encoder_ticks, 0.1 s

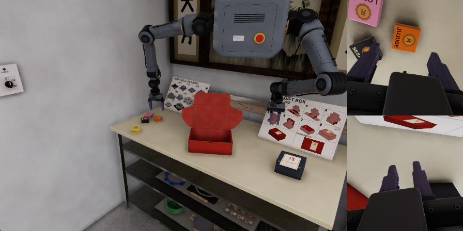R joints -49 21 -17 128 -13 -83 45, 95 -199 945, -11 -4 -99, -10 -99 5, 27. L joints 20 84 -85 84 -17 0 94, 225 617 902, 14 1 -99, 9 -100 0, 84. Torso joints 658. Base. Camera -1285 -37 1533, 87 30 -39, 32 -95 -2
1496,2291,1856,3508,1904,1105,2564,27,2280,3007,1079,3004,1852,2042,3122,84,658,0,0,2048

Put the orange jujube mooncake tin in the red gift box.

1494,2291,1856,3510,1903,1103,2564,27,2322,2932,1009,2912,1880,2061,3119,84,657,0,0,2048
